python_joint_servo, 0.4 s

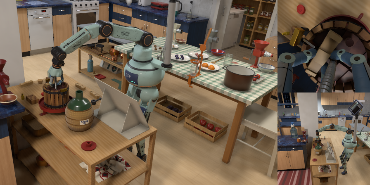R joints 8 64 51 -21 60 -88, 669 -181 201, 0 -33 -94, 0 94 -33, 28, tips 0 -25 146, 16 13 144, -15 13 144. Torso joints 321. Base. Camera 1536 1377 1021, -67 -60 -44, -69 72 8
arm.servo_j([0.144, 1.122, 0.886, -0.375, 1.049, -1.527])
arm.gripper.move(0.028)
arm.move_thumb(0.000, -0.025, 0.146)
arm.move_index(0.016, 0.013, 0.144)
arm.move_middle(-0.015, 0.013, 0.144)
torso.move(0.321)
base.move(0.000, 0.000, 0.000)

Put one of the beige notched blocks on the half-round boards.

arm.servo_j([0.144, 1.130, 0.892, -0.378, 1.035, -1.520])
arm.gripper.move(0.013)
arm.move_thumb(0.000, -0.017, 0.143)
arm.move_index(0.014, 0.007, 0.143)
arm.move_middle(-0.012, 0.007, 0.142)
